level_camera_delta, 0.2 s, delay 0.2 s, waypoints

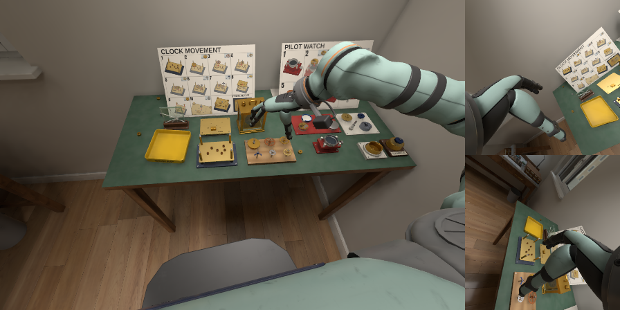R 99 351 331, 0 100 0, -88 0 47, 81, tips 13 -10 103, 18 89 104, 3 90 105. L -299 86 408, 0 100 0, 21 0 -98, 81, tips 13 10 103, 18 -89 104, 3 -90 105. Base. Head -12 53. Camera 652, 0 81 58, 100 0 0

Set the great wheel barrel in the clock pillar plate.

R500500499t500500500i500500500m500500500 L500499499500500500500 B503500499
